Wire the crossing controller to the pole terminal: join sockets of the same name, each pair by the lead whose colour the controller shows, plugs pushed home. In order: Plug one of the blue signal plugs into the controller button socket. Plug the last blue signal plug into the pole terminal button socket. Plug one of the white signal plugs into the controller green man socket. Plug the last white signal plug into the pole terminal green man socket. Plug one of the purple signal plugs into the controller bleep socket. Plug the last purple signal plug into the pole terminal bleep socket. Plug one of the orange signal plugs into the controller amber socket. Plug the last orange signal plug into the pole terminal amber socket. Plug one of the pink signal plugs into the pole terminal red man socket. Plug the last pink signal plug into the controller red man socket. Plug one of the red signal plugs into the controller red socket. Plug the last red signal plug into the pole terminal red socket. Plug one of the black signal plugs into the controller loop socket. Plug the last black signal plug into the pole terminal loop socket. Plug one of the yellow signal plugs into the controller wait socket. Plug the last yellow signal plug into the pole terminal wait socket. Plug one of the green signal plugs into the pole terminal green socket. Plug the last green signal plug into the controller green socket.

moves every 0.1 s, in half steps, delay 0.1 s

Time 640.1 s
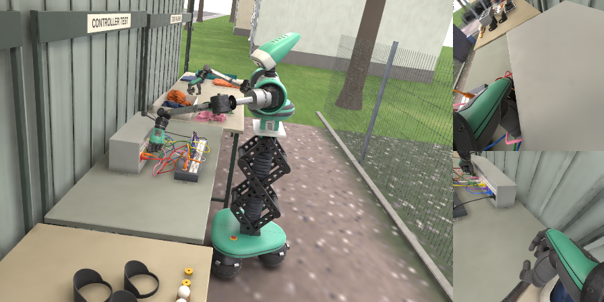C520 R460644896513596474411499454012t517528606i517566608m506544574r490541565l479539560e552620909 L417683702477597510496489599000t513464605i518442608m506455563r490457556l478458551e503605699

L482496512
hold
L485498511t506481489i504520488
L495498505t502493497i501508497
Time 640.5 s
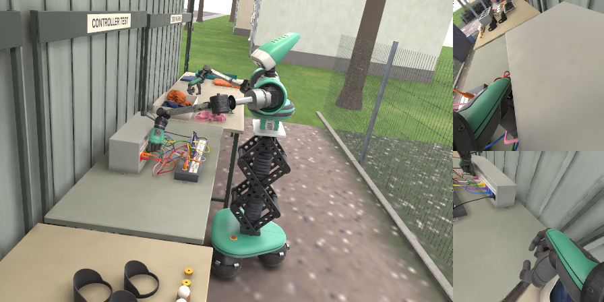C520 R460644896513596474411499454012t517528606i517566608m506544574r490541565l479539560e552620909 L417683703477597510495489599000t513464605i518442608m506455563r490457556l478458551e502605699

L504500499t500501500i500501500e506488485
L507500498t500501500i500499500
Lt500501499
Lt500502499i500499499
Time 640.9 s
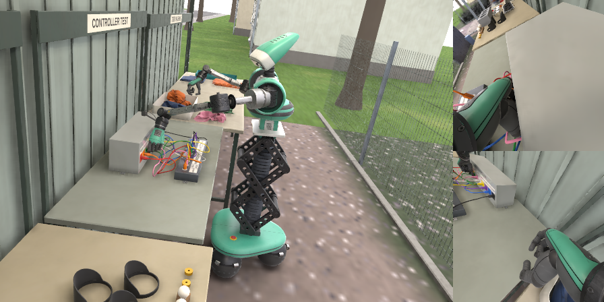C520 R459645897513596474411500455012t517528606i517566608m506544574r490541565l479539560e552620909 L417683703477597510497489599003t513466606i518440609m506455563r490457556l478458551e503603697

Lt500506501i499495499m500500502r500501501l500501501
Lt502508501i499493499m500501506r500500503l500502504
Lt504505501r500501504l500501503
Lt504501500m500500506r500503505l501501505
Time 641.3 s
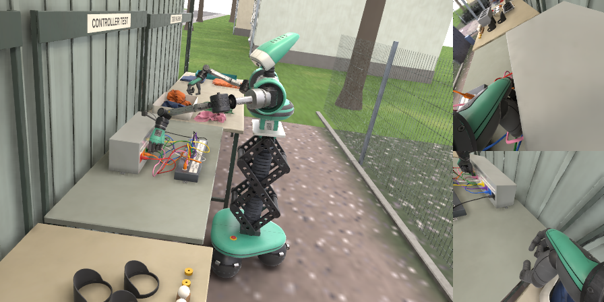C520 R459644896513596474411500454012t517528606i517566608m506544574r490541565l479539560e552620909 L417683703477597510497489599011t514472606i518435607m506456566r490457558l478460554e503603697

Lt504501500m500500506r500503504
L500500498i500498501m500500505r500502504l501501504
L502490499t502501500l500500502
L505476497r500500502l500500502
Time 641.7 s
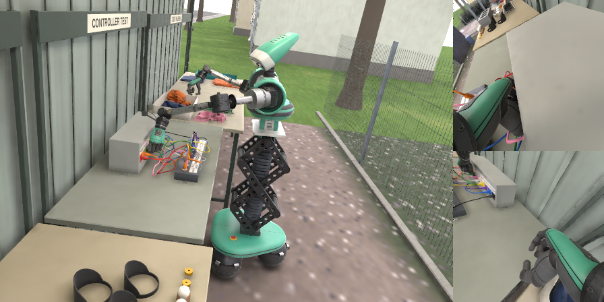C520 R459645896513596474411500454012t517528606i517566608m506544574r490541565l479539560e552620909 L418683703477597510497489599012t518472606i517433607m506456573r490460564l479461558e503603697

L511450497500504500500t500500501i500500501m500500501r500500502
L522426495500510500500t499500500i500501500
L533408492501518502500
L545402487501526502500r500499500e558452426
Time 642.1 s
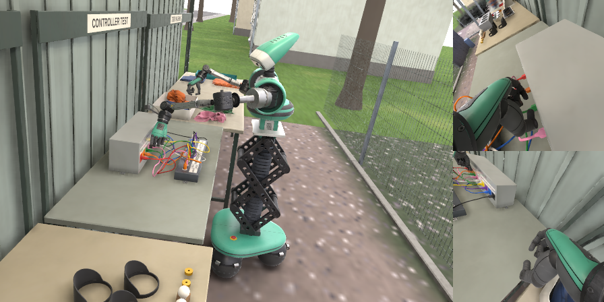C520 R459645896513596474411500454012t517528606i517566608m506544574r490541565l479539560e552620909 L421671702478597511501489599013t518472606i517433608m506457574r490460566l479461560e506598691

L555402479501532502500i500501500e574456422
L564410469499536502500e588464422
L573422457499540502500
L581440449502542501500
